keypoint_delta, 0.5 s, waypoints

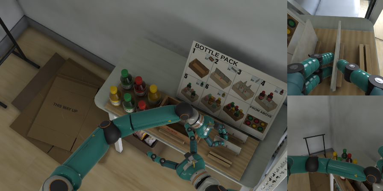R -9 1313 435, -54 24 81, 83 -3 56, 126, tips 0 -75 146, 12 74 147, -12 74 147. L 198 1684 562, 66 71 -26, -44 8 -89, 3, tips 0 11 145, 12 -9 147, -12 -9 147. Camera 1768, -6 91 41, 100 7 0

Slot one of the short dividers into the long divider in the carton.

R500500500 L496438499504500508499501500t500476487i500520491m500520490
